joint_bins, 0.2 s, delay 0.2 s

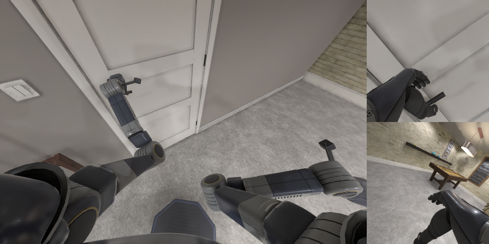R joints -37 33 94 129 136 66 -157, 277 -515 1016, 21 -30 -93, -15 -95 27, 96, tips 15 -12 123, 21 106 124, 4 106 125, -13 107 122, -28 104 102. L joints -9 47 43 85 -21 -54 -7, 653 422 1073, 44 18 -88, -73 -50 -47, 56, tips 15 -11 124, 21 -82 125, 4 -82 125, -12 -83 122, -27 -85 109. Torso joints 642. Camera 109 10 1498, 62 8 -78, 13 -99 0

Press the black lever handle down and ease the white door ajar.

128 128 128 128 128 128 128 255 128 128 128 128 128 128 128 128 128 128 128 128 128 128 128 134 125 128 113 136 142 126 77 128 127 128 128 129 128 128 129 128 128 130 128 128 130 128 128
